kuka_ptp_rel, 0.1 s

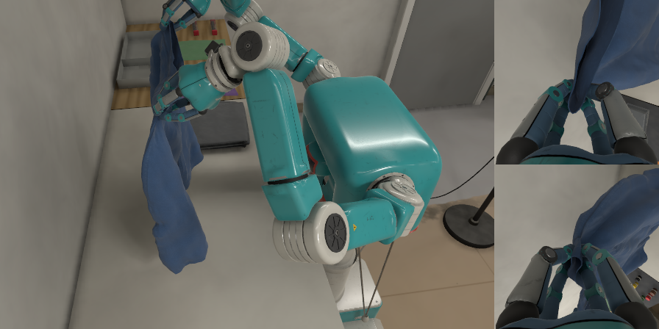R joints 116 55 -42 86 -100 98 97, 508 -158 568, 76 25 -60, -57 69 -44, 0, tips 0 -9 124, 8 0 125, 0 5 127, -9 0 124. L joints 111 55 -34 87 -103 101 -86, 510 180 564, 75 -26 -60, -58 -69 -43, 4, tips 0 8 124, 7 0 126, 0 -9 126, -7 0 126. Torso joints 361. Base. Camera 444 737 946, -11 -72 -69, -99 15 0

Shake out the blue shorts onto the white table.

R: PTP_REL {A1 -1.31, A2 -1.74, A3 2.84, A4 -0.82, A5 -2.46, A6 1.69, A7 -1.17}
R: GRIP(0.0)
L: PTP_REL {A1 0.16, A2 -0.28, A3 -0.21, A4 -0.70, A5 -0.24, A6 -0.22, A7 -0.42}
L: GRIP(0.0)
